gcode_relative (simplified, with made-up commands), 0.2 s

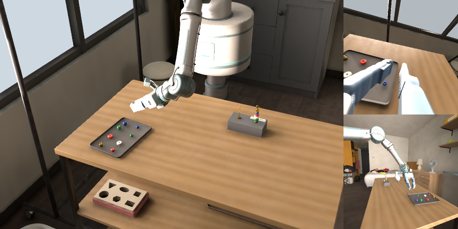R 671 26 99, 4 -82 -57, -100 -4 -1, 21. Base. Camera 1719 968 989, -67 -49 -56, -58 82 -3

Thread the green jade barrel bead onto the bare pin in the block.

G91 G1 X27.5 Y-22.7 Z-17.2 A-2.9 B3.2 C6.0 S20.8
